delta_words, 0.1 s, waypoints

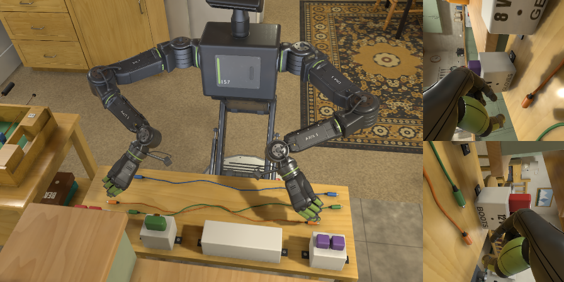R -394 981 738, -70 71 6, -14 -5 -99, 13, tips 15 27 124, 15 66 125, 6 44 74, -10 40 66, -21 39 60. L 256 977 618, 70 70 -12, 12 5 99, 13, tips 15 -27 124, 15 -66 125, 6 -44 74, -10 -40 66, -22 -39 59. Base. Camera 1047, -5 72 69, 100 6 0

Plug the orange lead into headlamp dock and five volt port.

R down 18 near 6 tipleft 1 close 10t500504499i501496499m500499500r500500500l500500499 L left 4 down 19 away 2 tipaway 0 close 11t500495499i500504499m500501500r500501500l500500500 B501500499
